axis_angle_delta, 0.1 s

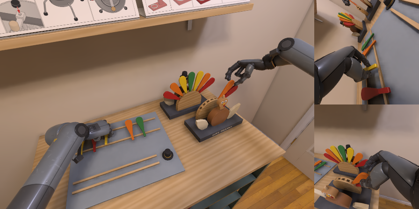R 664 -409 208, 2 61 -80, 100 2 4, 37, tips 17 20 123, 26 74 125, 6 73 124, -13 40 67. L 696 213 47, 43 -1 -90, -25 96 -13, 1, tips 15 -34 123, 24 -57 125, 6 -45 63, -14 -43 56. Camera 195 109 592, 73 -22 -64, -33 -94 -5

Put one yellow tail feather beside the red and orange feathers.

right position: -0.1 0.6 3.3; rotation: -0.31 0.95 -0.01 1.1; thumb: 0.0 0.0 0.0; index: -0.1 0.0 0.0; ring: 0.0 0.0 0.0
left position: -0.7 -1.1 3.5; rotation: 0.09 -0.86 -0.49 7.1; gripper: 0.0; thumb: 0.4 -1.5 -0.5; index: -0.1 1.5 -0.7; middle: 0.0 0.0 0.0; ring: 0.0 0.0 0.0
